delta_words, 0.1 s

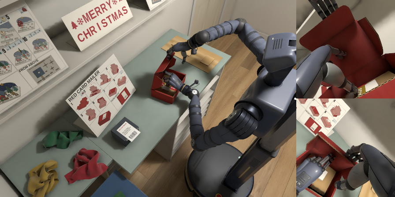R 170 923 1004, -9 100 3, -94 -9 33, 75, tips 15 3 124, 21 94 125, 4 93 125, -12 91 122, -28 91 108. L 108 1077 993, -71 49 51, 41 87 -28, 92, tips 15 6 125, 23 -102 126, 6 -99 125, -10 -40 66, -21 -39 60. Base. Camera 2033, 0 79 61, 100 0 0

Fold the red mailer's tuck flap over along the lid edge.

R left 1 down 29 away 1 tipaway 0 close 6t500500500i500491501m500495501r499500500l500502500 L left 9 down 15 away 2 tipnear 2 tipright 1 open 4t501526489i500499499m501492500r500500500l500500500 B500500500
